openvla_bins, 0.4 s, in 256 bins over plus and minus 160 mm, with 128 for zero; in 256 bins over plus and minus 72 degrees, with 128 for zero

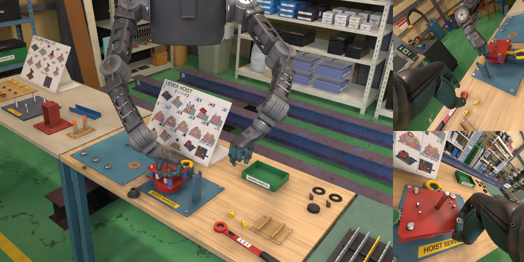R -101 177 1519, -2 89 46, 97 -11 24, 5, tips 17 32 107, 18 62 108, 7 43 74, -10 40 66. L 153 106 1384, -2 88 47, 93 -16 34, 17, tips 15 -25 125, 15 -70 125, 6 -43 74, -10 -40 66. Base. Camera 947, 2 -89 -46

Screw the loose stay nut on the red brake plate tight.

127 128 128 127 175 153 4 129 130 127 128 125 126 128 128 127 128 129 126 128 128 128 128 128 128 44 128 128 128 128 128 128 128 128 128 128 128 128 128 128 128
